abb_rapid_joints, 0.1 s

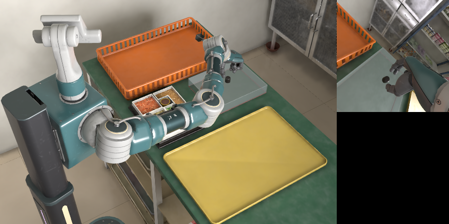R joints 76 8 -75 52 43 -65 49, 750 18 98, 1 0 -100, 100 -2 1, 37, tips 15 21 124, 23 73 125, 6 73 125, -10 40 66, -22 39 60. Torso joints 632. Base. Camera -368 -899 1338, 46 53 -72, 74 -67 -2
MoveAbsJ [75.6,8.1,-74.5,52.3,43.3,-64.9,49.1], vmax, fine, tool0;
g_MoveTo 37.1;
Set_thumb [15.1,20.7,124.4];
Set_index [23.5,72.9,125.2];
Set_middle [6.4,72.7,125.2];
Set_ring [-9.7,39.9,66.4];
Set_little [-21.6,39.1,59.7];
Set_torso [632.0];
Set_base [0.0,0.0,0.0];

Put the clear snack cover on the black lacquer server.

MoveAbsJ [75.4,8.2,-74.6,52.3,43.1,-64.8,49.2], vmax, fine, tool0;
g_MoveTo 36.9;
Set_thumb [15.1,21.0,123.9];
Set_index [23.5,73.1,125.2];
Set_middle [6.5,72.9,125.2];
Set_ring [-9.8,40.2,66.5];
Set_little [-21.3,39.2,60.0];
Set_base [0.0,-0.1,0.0];
